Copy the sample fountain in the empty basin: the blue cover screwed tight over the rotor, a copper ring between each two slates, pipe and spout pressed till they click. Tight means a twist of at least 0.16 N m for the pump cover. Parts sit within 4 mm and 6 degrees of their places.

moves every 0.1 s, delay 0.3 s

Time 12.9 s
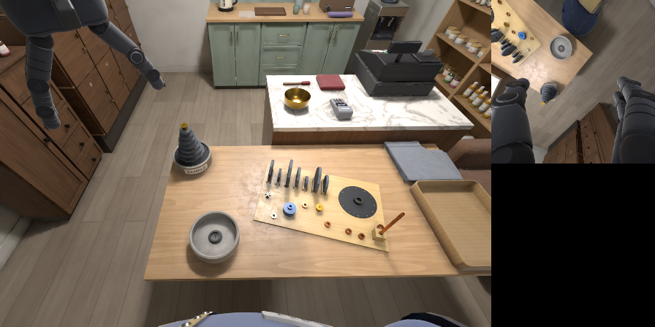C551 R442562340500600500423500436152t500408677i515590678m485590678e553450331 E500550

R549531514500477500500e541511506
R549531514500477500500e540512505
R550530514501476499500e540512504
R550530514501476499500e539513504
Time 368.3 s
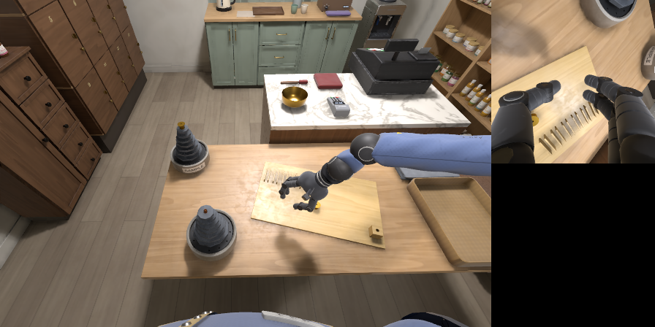C551 R546697367462592511430464562037t500469676i515528677m485528677e668576313 E500550

R536514511499488484500
R536515511499487485500
R535514511498487485500
R530516509498489487500e484499519
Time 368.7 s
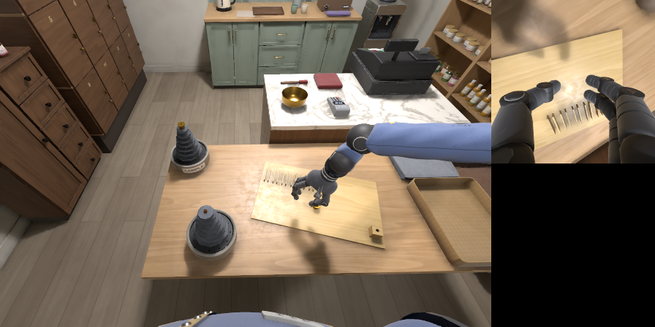C551 R565705372483599505413483546044t500466677i515532678m485532678e664573319 E500550

R521520507498492490500e484502518
R513520504498495493500
R505516501
R500509499
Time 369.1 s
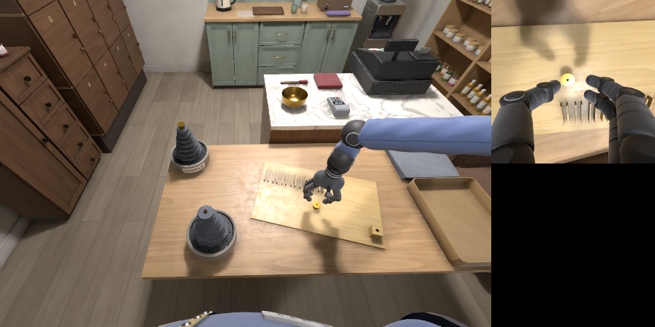C551 R576712376497600501406497534044t500466677i515532678m485532678e659573326 E500550

hold
R498500499
hold
R499499499
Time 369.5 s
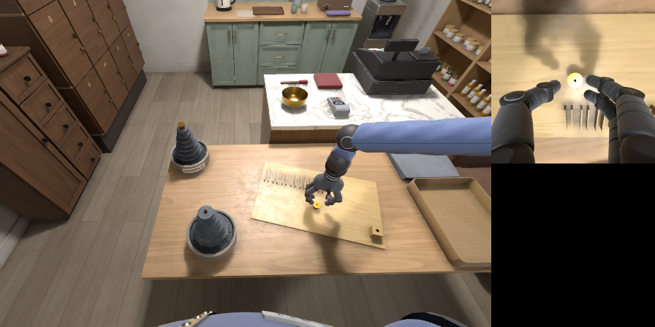C551 R578717376500600499405500532044t500466677i515532678m485532678e657575328 E500550

R499501499
R498506498
R498512497501500500500
R498515498
